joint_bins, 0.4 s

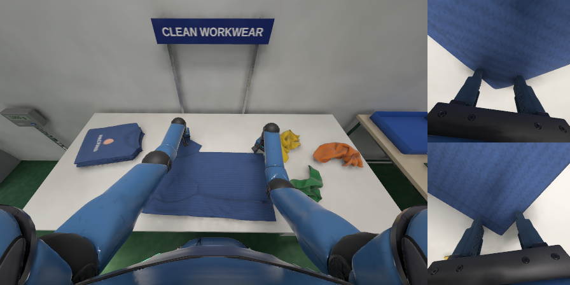R joints 8 32 63 0 -95 37, 618 -288 844, 0 0 -100, 71 71 0, 56. L joints -3 48 29 -5 -59 16, 749 201 838, 32 6 -94, -19 98 0, 56. Torso joints 702. Base. Head 0 52. Camera 105 0 1621, 62 0 -79, 0 -100 0

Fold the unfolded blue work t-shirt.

128 131 114 128 138 128 153 128 132 120 128 132 129 152 128 128 128 128 128 128
